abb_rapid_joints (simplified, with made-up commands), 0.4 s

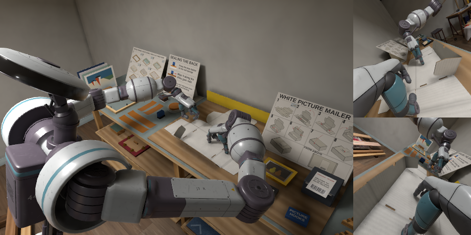R joints 86 35 -70 83 95 -63 -49, 758 -53 30, 2 0 -100, 6 100 0, 70, tips 20 -4 153, 22 119 154, 8 54 93. L joints 85 44 -66 74 115 -61 -65, 809 193 67, 5 -22 -97, -18 96 -23, 20, tips 24 -30 133, 25 -87 135, 8 -55 93. Torso joints 486. Base. Camera -42 -705 938, 52 64 -57, 73 -68 -9
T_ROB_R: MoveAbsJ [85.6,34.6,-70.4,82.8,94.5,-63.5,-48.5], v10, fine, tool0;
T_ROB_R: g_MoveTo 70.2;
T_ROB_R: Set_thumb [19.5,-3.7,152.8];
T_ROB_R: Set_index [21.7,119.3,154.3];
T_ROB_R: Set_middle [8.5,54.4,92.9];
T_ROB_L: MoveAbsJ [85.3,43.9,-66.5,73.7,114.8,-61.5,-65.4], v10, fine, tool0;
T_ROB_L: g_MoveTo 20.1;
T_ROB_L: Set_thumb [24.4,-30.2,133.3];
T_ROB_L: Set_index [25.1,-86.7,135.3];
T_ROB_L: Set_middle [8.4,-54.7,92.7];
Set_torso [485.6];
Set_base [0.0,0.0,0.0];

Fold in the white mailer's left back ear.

T_ROB_R: MoveAbsJ [83.0,35.0,-69.2,81.7,96.6,-61.3,-51.5], v40, fine, tool0;
T_ROB_R: g_MoveTo 54.9;
T_ROB_R: Set_thumb [30.5,5.3,154.8];
T_ROB_R: Set_index [20.5,116.1,154.9];
T_ROB_R: Set_middle [8.5,54.5,93.3];
T_ROB_L: MoveAbsJ [88.5,33.1,-67.2,50.7,117.7,-75.7,-84.7], v300, fine, tool0;
T_ROB_L: g_MoveTo 20.0;
T_ROB_L: Set_thumb [24.9,-30.1,133.3];
T_ROB_L: Set_index [25.3,-87.0,135.8];
T_ROB_L: Set_middle [8.5,-54.3,93.4];
Set_torso [483.8];
Set_base [-0.1,0.0,0.0];
